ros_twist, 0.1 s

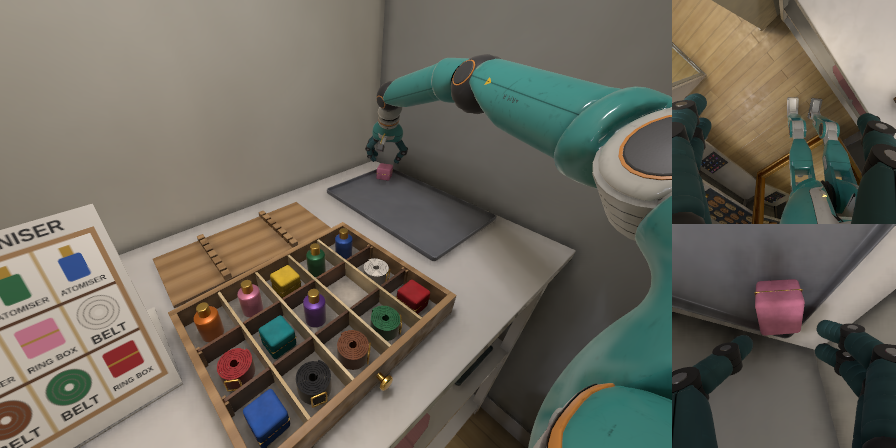R 224 -911 919, -4 -43 -90, 97 -25 8, 55, tips 0 -36 146, 12 36 146, -12 36 147. L 465 201 1062, 1 0 -100, 0 -100 0, 126, tips 0 75 145, 12 -74 147, -12 -74 147. Base. Camera 307 32 1323, 7 -81 -58, -100 -8 -2

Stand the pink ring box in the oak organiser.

right_twist: {linear: {x: -0.003, y: -0.002, z: -0.083}, angular: {x: 0.00, y: 0.00, z: -0.09}}
right_gripper: {position: 0.056}
right_thumb: {thumb_x: 0.000, thumb_y: 0.000, thumb_z: 0.000}
right_index: {index_x: 0.000, index_y: 0.000, index_z: 0.000}
right_middle: {middle_x: 0.000, middle_y: 0.000, middle_z: 0.000}
left_twist: {linear: {x: 0.000, y: 0.000, z: 0.000}, angular: {x: 0.00, y: 0.00, z: 0.00}}
left_gripper: {position: 0.126}
left_thumb: {thumb_x: 0.000, thumb_y: 0.000, thumb_z: 0.000}
left_index: {index_x: 0.000, index_y: 0.000, index_z: 0.000}
left_middle: {middle_x: 0.000, middle_y: 0.000, middle_z: 0.000}
cmd_vel: {linear: {x: 0.000, y: 0.000}, angular: {z: 0.00}}
